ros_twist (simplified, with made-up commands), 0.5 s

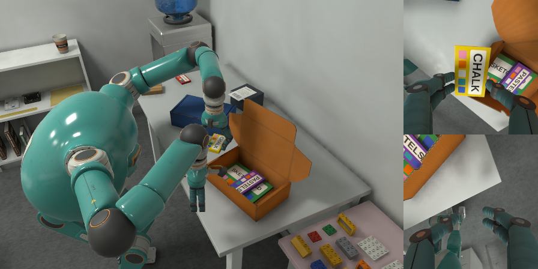R 403 -252 122, 0 0 -100, 1 -100 0, 42, tips 0 -30 146, 12 29 147, -12 29 146. L 454 -2 124, -1 1 -100, 92 -39 -1, 51, tips 0 34 145, 12 -34 146, -12 -34 146. Base. Camera 456 -877 855, -4 79 -62, 100 2 -4

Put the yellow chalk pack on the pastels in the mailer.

right_twist: {linear: {x: 0.000, y: 0.000, z: 0.000}, angular: {x: 0.00, y: 0.00, z: 0.00}}
right_gripper: {position: 0.042}
right_thumb: {thumb_x: 0.000, thumb_y: 0.000, thumb_z: 0.000}
right_index: {index_x: 0.000, index_y: 0.000, index_z: 0.000}
right_middle: {middle_x: 0.000, middle_y: 0.000, middle_z: 0.000}
left_twist: {linear: {x: 0.152, y: -0.197, z: -0.008}, angular: {x: 0.00, y: 0.00, z: -0.80}}
left_gripper: {position: 0.036}
left_thumb: {thumb_x: 0.000, thumb_y: 0.000, thumb_z: 0.000}
left_index: {index_x: 0.000, index_y: 0.000, index_z: 0.000}
left_middle: {middle_x: 0.000, middle_y: 0.000, middle_z: 0.000}
cmd_vel: {linear: {x: 0.000, y: 0.000}, angular: {z: 0.000}}
